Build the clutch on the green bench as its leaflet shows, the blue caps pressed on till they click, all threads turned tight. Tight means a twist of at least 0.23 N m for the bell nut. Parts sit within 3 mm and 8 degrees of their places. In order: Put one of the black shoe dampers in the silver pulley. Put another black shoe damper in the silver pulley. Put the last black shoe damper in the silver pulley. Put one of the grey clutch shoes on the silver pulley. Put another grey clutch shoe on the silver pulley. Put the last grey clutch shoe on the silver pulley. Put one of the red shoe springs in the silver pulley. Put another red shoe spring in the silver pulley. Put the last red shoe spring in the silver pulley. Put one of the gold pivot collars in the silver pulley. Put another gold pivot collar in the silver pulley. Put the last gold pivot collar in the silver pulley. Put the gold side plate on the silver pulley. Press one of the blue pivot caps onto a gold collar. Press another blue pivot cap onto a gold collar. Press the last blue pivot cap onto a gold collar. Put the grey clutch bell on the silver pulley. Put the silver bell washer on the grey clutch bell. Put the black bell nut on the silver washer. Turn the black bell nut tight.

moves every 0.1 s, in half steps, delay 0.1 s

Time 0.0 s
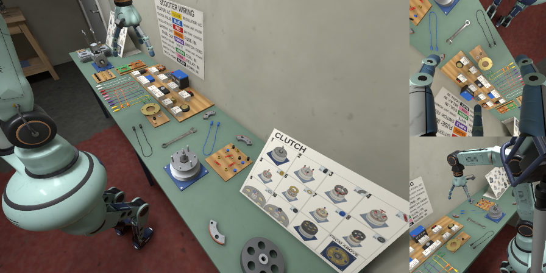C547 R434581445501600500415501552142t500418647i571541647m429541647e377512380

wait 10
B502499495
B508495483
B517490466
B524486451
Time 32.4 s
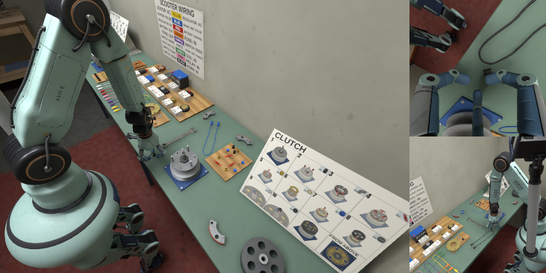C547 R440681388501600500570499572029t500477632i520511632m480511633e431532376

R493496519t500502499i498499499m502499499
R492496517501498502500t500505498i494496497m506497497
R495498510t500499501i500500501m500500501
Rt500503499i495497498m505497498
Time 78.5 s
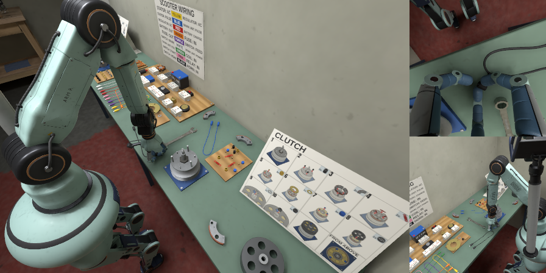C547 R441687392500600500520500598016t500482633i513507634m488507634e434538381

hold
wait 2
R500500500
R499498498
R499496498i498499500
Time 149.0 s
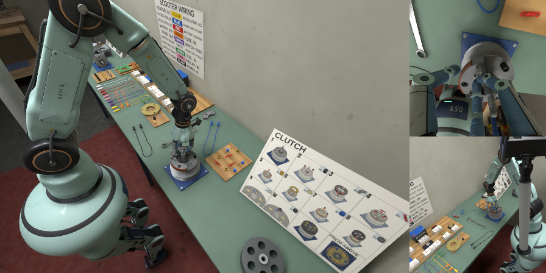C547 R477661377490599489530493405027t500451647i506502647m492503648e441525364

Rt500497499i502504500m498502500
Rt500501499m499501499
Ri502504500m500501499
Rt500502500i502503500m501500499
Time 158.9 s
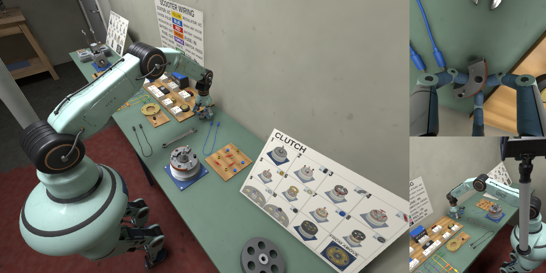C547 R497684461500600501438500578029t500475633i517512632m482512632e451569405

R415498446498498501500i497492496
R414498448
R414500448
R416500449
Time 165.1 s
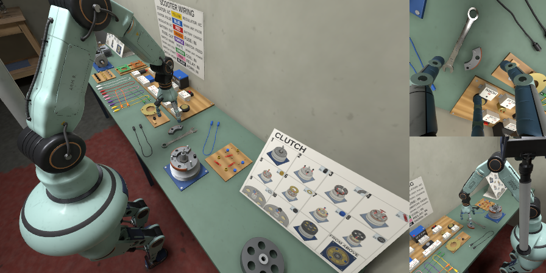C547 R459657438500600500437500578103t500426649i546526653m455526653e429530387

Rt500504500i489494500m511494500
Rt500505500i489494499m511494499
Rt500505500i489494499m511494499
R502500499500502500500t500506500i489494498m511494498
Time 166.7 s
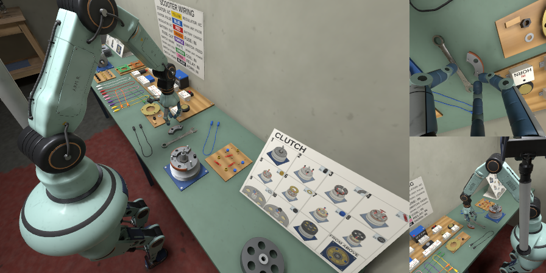C547 R460664436500600500544500590031t500450647i509505647m491505647e432533389

R503516495500576500500
R503516497500576500500
R503516497500578500500
R505514496500578500500
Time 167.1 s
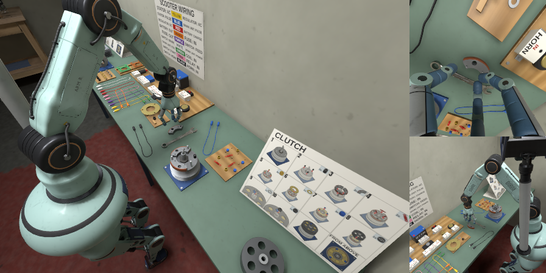C547 R461667435500600500586500550031t500450647i509505647m491505647e433535390

R505516494500580500500
R505516494499578498500
R503516495499580498500
R503514497500578500500
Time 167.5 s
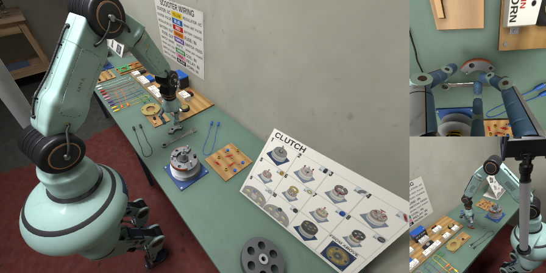C547 R462671434500600500600500492031t500450647i509505647m491505647e435537392

R505514496500576500500
R503514497500570500500
R503514495500562500500
R503512495500554500500
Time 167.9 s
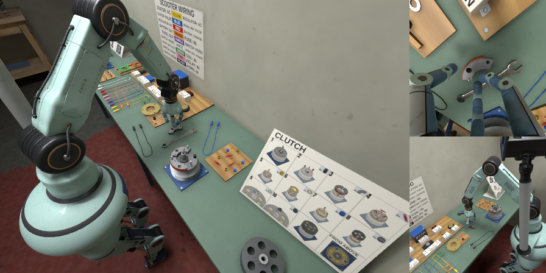C547 R463674433500600500581500442031t500450647i509505647m491505647e436539393

R501508498502542499500
R500506500502532499500
R500504500500520500500
R502502499498510501500
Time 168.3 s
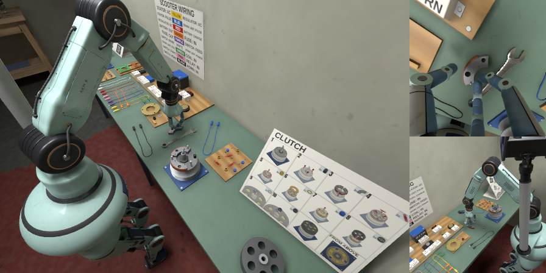C547 R463675433500600500564500423031t500450647i509505647m491505647e437539393

hold
R500500500
hold
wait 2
R501504498502504499500
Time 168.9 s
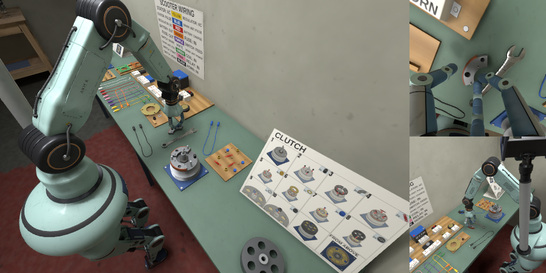C547 R463675433500600500563500422031t500450647i509505647m491505647e437540393

R503508497502506499500
R503514497500506500500
R503518497499506498500
R501522498
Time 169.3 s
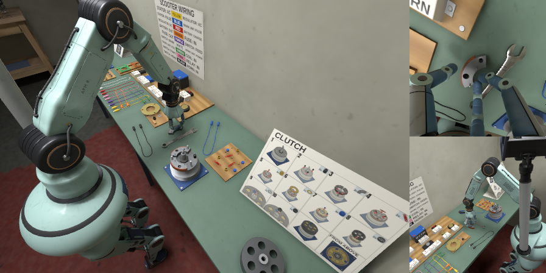C547 R464678432501600500559500419031t500450647i509505647m491505647e438541394

R500524500500500500500
R500522500
R502516499
R500508500
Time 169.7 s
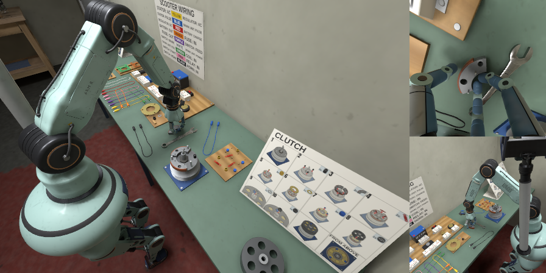C547 R464683432500600500559500419031t500450647i509505647m491505647e440544396

R500504500
hold
R500500500
Rt500505500i496498500m505497500
hold
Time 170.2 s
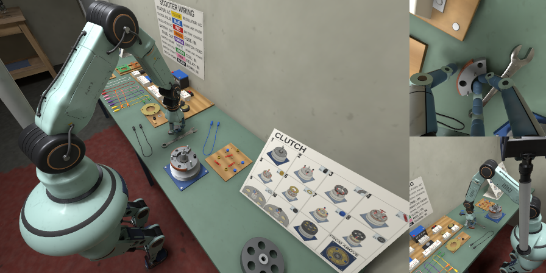C547 R464683432501600500559500419031t500450647i509505647m491505647e440545396

Rt500505500i495497500m505497500
Rt500505500
Rt500505500
Rt500505500
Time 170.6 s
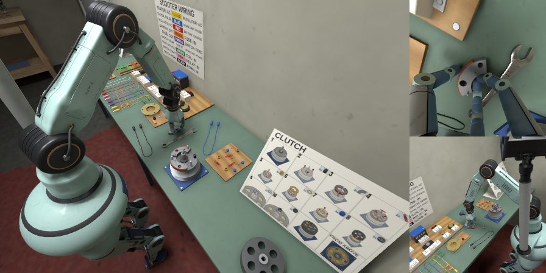C547 R464683432501600500559500419022t500456647i507502648m493502648e440545396

Rt500502499i494498496m507497496
Rt500505499i489495494m511495494
Rt500508498i485493490m516493490
Rt500509498i484493490m516493490
Rt500510498i483493490m517493490
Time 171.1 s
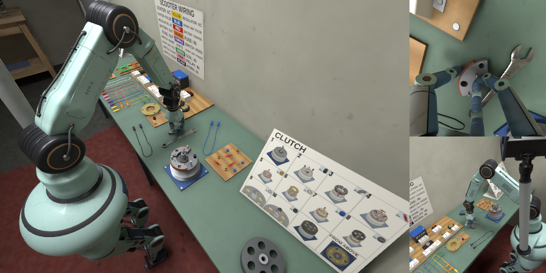C547 R464683432501600500559500419018t500460646i505500647m495500647e440545396

hold
hold
Rm517493490
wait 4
R500494500
R500488500
R499482498500494500500t500510498i483493490m518493489
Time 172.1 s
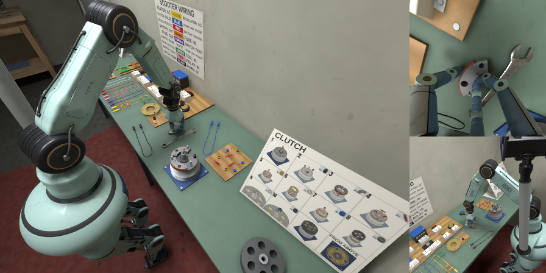C547 R464682432501600500559500419018t500460646i505500647m495500648e440544396

R501480496500484500500
R504478491500476500500
R506480484500470500500
R508480479500466500500
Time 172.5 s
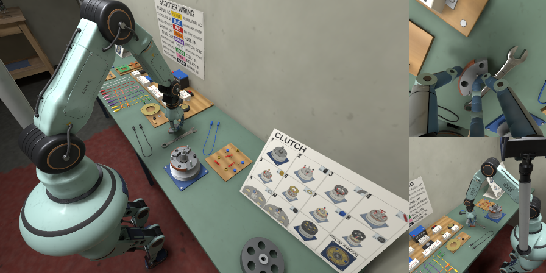C547 R464678430501600500572500430018t500460646i505500647m495500648e439540393

R508480479500466500500
R508482477501464502500
R509482474500464500500
R509482474500464500500
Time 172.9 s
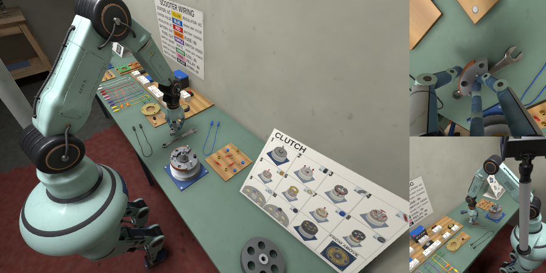C547 R466674425501600501588500452018t500460646i505500648m495500648e439537388

R508480477498464501500
R508480477498464501500
R508482477500464500500
R510482476500466500500
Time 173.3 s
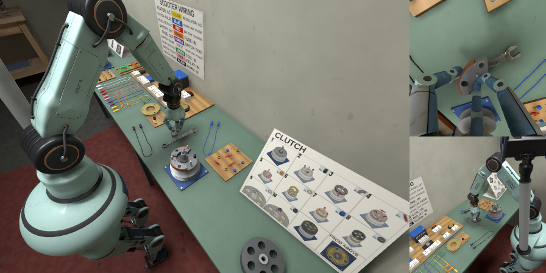C547 R468670420501600500598500478018t500460646i505500648m495500648e438533384

R510482476500466500500
R508480477500464500500
R507480475500464500500
R508482477500466500500
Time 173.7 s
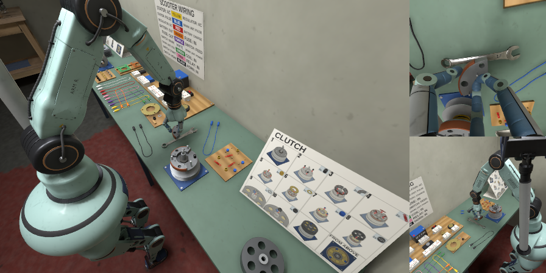C547 R470666414501600501600499505018t500460646i505500648m495500648e437530379

R508482477498464501500
R510482476498464501500
R510480476500464500500
R508482477500464500500
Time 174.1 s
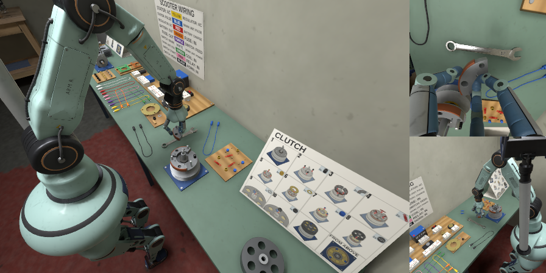C547 R472662409500600500595499533018t500460646i505500648m495500648e436527375

R508482477500466500500
R508480477500466500500
R507480475498464501500
R507482475498464501500
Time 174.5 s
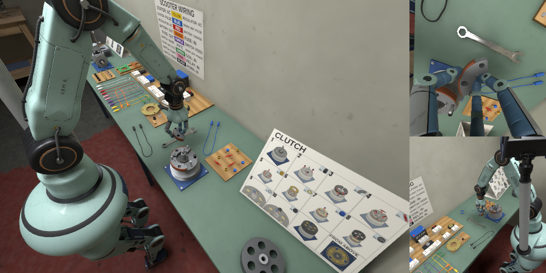C547 R474658404500600500582499557018t500460646i505500648m495500648e435525371

R510482476500464500500
R510480476500464500500
R508482477500466500500
R508482477498466501500
